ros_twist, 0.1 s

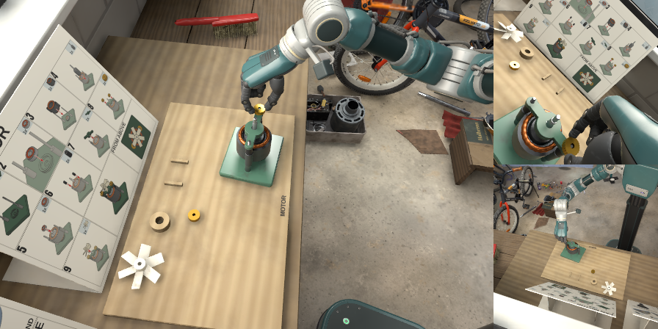R 526 -241 137, -1 1 -100, 89 45 0, 9, tips 12 30 124, 18 64 125, 7 45 70, -10 42 61, -22 41 56. Camera 365 280 721, 19 -53 -83, -93 -37 3

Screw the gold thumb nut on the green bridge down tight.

twist: {linear: {x: 0.000, y: 0.000, z: 0.000}, angular: {x: 0.00, y: 0.00, z: 0.00}}
gripper: {position: 0.000}
thumb: {thumb_x: -0.004, thumb_y: -0.055, thumb_z: 0.013}
index: {index_x: -0.007, index_y: 0.052, index_z: 0.014}
middle: {middle_x: 0.000, middle_y: 0.000, middle_z: 0.000}
ring: {ring_x: 0.000, ring_y: 0.000, ring_z: 0.000}
little: {little_x: 0.000, little_y: 0.000, little_z: 0.000}
